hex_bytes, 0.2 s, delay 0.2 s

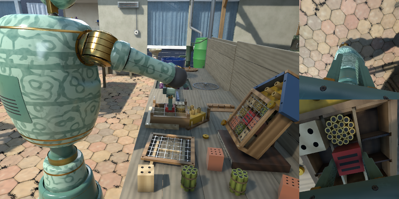R 124 432 1084, 0 100 -1, -9 -1 -100, 52. L -484 352 1244, 1 100 -1, 100 -1 0, 29. Base. Camera 514, 0 34 94, 100 -1 0

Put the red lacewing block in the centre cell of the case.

7FA8058048008008006FC800800800800800800BC0800800800
